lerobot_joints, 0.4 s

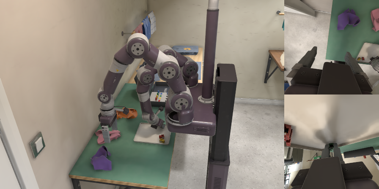R joints -27 54 64 69 -46 37 8, 227 -211 24, -26 -62 -74, 92 -38 -1, 16. L joints 14 19 17 114 0 30 -14, 391 269 291, 0 0 -100, 0 -100 0, 94. Torso joints 904. Base. Camera -45 1204 1040, 24 -85 -47, -97 -24 -6
{"right_j1.pos": -27.2, "right_j2.pos": 54.3, "right_j3.pos": 64.4, "right_j4.pos": 68.8, "right_j5.pos": -46.3, "right_j6.pos": 36.6, "right_j7.pos": 7.7, "right_grip.pos": 17, "left_j1.pos": 13.5, "left_j2.pos": 19.3, "left_j3.pos": 17.4, "left_j4.pos": 113.7, "left_j5.pos": 0.0, "left_j6.pos": 29.6, "left_j7.pos": -13.6, "left_grip.pos": 100, "t1.pos": 903.9, "forward.pos": 0.0, "left.pos": 0.0, "turn_left.pos": 0.0}

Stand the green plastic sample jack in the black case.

{"right_j1.pos": -24.0, "right_j2.pos": 40.5, "right_j3.pos": 65.8, "right_j4.pos": 80.0, "right_j5.pos": -45.5, "right_j6.pos": 35.9, "right_j7.pos": 6.2, "right_grip.pos": 10, "left_j1.pos": 13.5, "left_j2.pos": 19.3, "left_j3.pos": 17.4, "left_j4.pos": 113.8, "left_j5.pos": 0.0, "left_j6.pos": 29.6, "left_j7.pos": -13.5, "left_grip.pos": 100, "t1.pos": 903.8, "forward.pos": 0.0, "left.pos": 0.0, "turn_left.pos": 0.0}
